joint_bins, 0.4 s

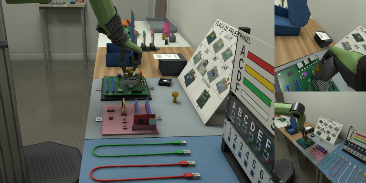R joints -53 102 120 -24 94, 379 -353 872, -2 0 -100, 98 18 -2, 16, tips 16 25 124, 16 68 125, 7 45 70, -11 43 62. Torso joints 728. Base. Camera -95 -1434 1273, 39 83 -39, 91 -42 2

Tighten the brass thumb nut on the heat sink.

128 128 128 128 128 8 120 136 128 136 119 128 128 128 128 128 128 128 128 128 128 128
